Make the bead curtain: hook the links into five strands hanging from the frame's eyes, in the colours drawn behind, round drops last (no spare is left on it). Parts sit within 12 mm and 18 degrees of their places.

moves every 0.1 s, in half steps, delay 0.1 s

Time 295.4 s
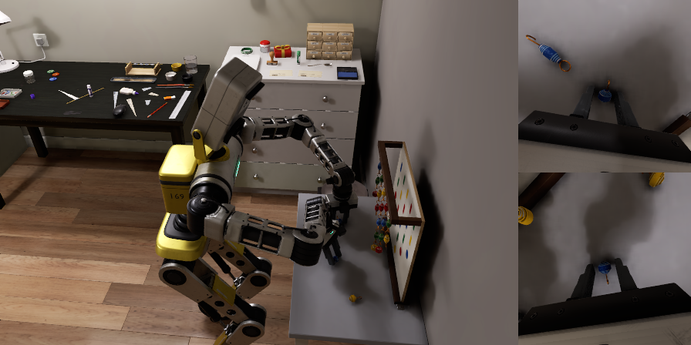C538 R560797515533591476441500419037e527724462 L569799563500600500598500518037e535729625

hold
R500500500500498500481 L500500500500500500481
hold
hold
R500500500500500500495 L500500500500500500495
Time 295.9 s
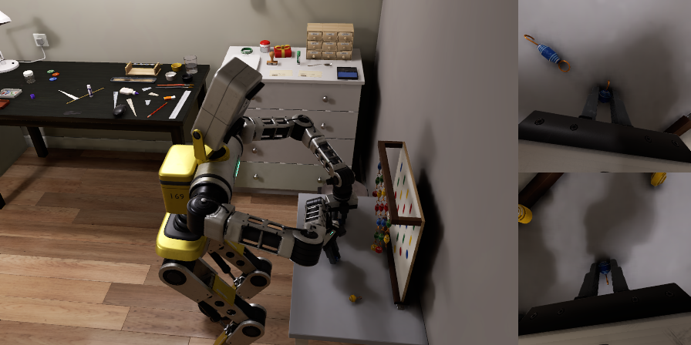C538 R560798515533591476442500419021e527724462 L569799563500600500598500518021e535730625

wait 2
R500488500501504497500 L500488500501504497500
R502474499504508494500 L502474499499508494500
R503460497507514490500 L504460498499512489500
R503452497508520490500 L505456496500518485500
R504462494511524486500 L506466493500524480500
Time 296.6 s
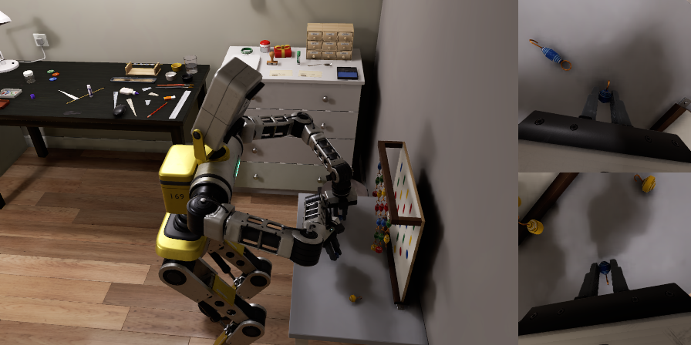C538 R560792515536590477436506424021e527722460 L570793562506600499599494510021e535727626

R506476489512528483500 L507482490501526478500
R507484486514530483500 L507492486502528477500
R507486486516528482500 L508492485504528476500
R507486486516528482500 L509492487506528475500
R508484488516528482500 L509490487506526475500
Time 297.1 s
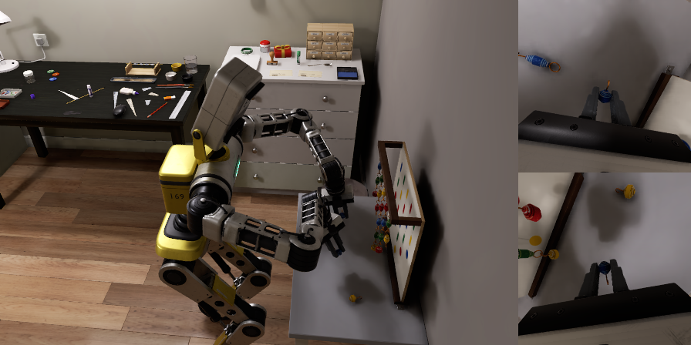C538 R562785512544587478421526445021e525721455 L571788559527596498595473485021e534725628

R508484488516528482500 L509490487506526475500
R508484488516528482500 L509490487506526475500
R509484487518526483500 L511490486508526474500
R509486487518526483500e491498480 L511492486511526475500
R508486485518526483500e491502485 L511490486512524474500
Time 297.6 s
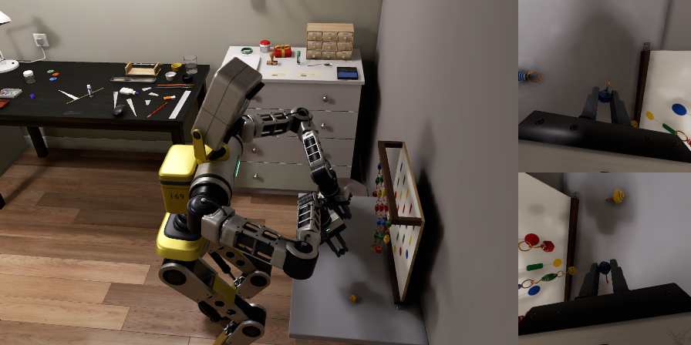C538 R564781508553582479416547472021e522723450 L574786556548587495579454460021e534724628

R509484487518526483500e490506483 L511490486512522474500
R511484486521526484500 L511488486514522474500
R511484486521526484500 L511490486515522475500
R511484486520524482500 L511488486517522475500e508490485
R511484486520524482500 L511488486517520475500
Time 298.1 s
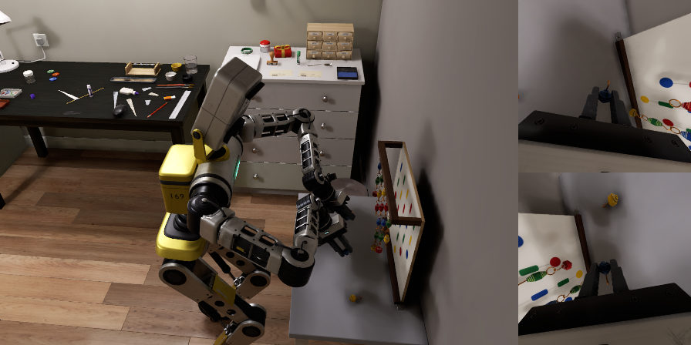C538 R567776504561577481422562503021e519724445 L577783552566574493556444439021e536723626

R511484486523524483500 L511488486517520475500
R512484488524524485500 L511488486519518474500
R511484486524522485500 L512488488519516474500
R511484486525522482500 L514488487520516473500
R511484486525522482500 L513488485520516473500
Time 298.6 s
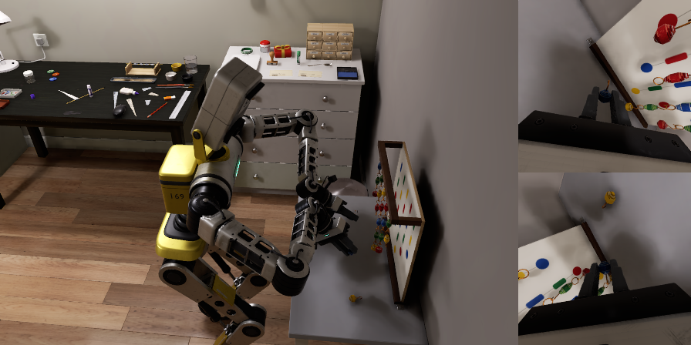C538 R570772501568571483437569534021e516727441 L581779548581557491530446421021e538722621

R512484488526522484500 L511488486521514475500
R511484486526522484500 L512488488521514475500
R511484486526520484500 L511488486523512474500
R512484488526520484500 L513486485523510474500
R512484488526520486500e487506486 L513486485523510474500
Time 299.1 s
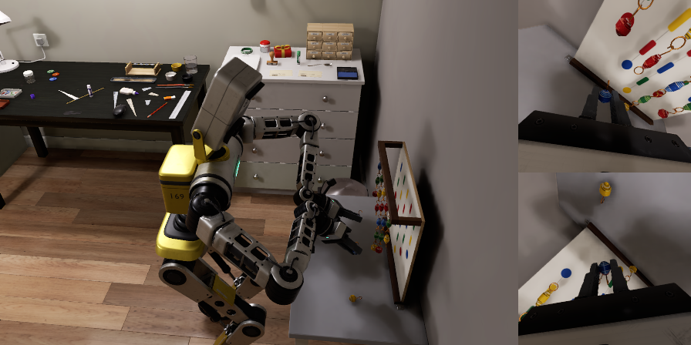C538 R573768497575564484457566562021e512731437 L584776544592538490506460409021e540722614

R513482485528518485500e485504487 L514486487525508473500
R513482485528518485500e484506485 L514486487525508473500
R513484485528518485500 L513486485525506473500
R514484487528518485500 L514488487523504474500
R514484487528516485500 L514488487521504475500e501516478
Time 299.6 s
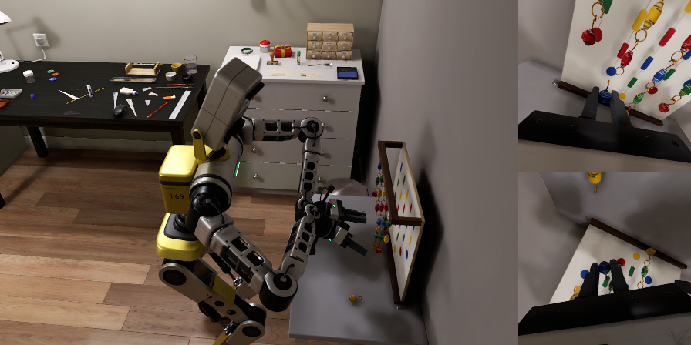C538 R576763493581556486479551583021e508733433 L588772540598515489492482402021e542721605

R514484487528516485500 L512490488520502477500e498528490
R514482487530516484500 L509492491517502483500e497526493
R516484486531516486500 L506494493512502488500e497516499
R516484486531514486500 L503496497
R516484486531514486500 L502500499503500497500
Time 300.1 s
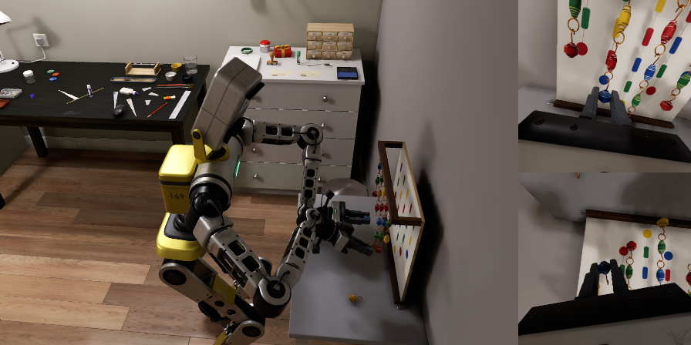C538 R580758490587548488498527596021e504736431 L590770538599501489489499401021e542726602

R514484487529512487500
R514486487525510488500
R511490490520508491500 L500500500
R508492494515506493500
R505496496507504497500
